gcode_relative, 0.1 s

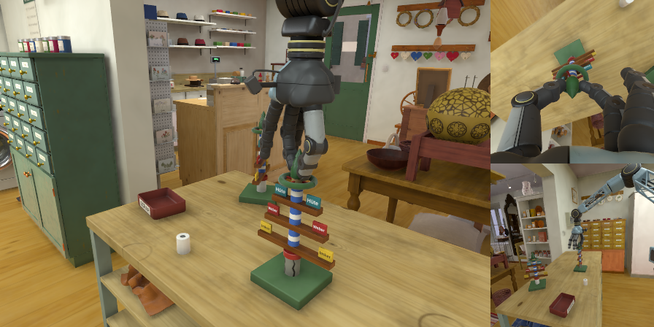R 464 -586 251, -1 0 -100, 80 61 0, 21, tips 0 -23 176, 30 95 176, 0 21 178, -30 95 176. Camera -91 -700 431, 89 34 -31, 37 -93 1

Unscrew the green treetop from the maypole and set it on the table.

G91 G1 X0.0 Y0.0 Z0.0 A0.0 B0.0 C10.0 S5.9
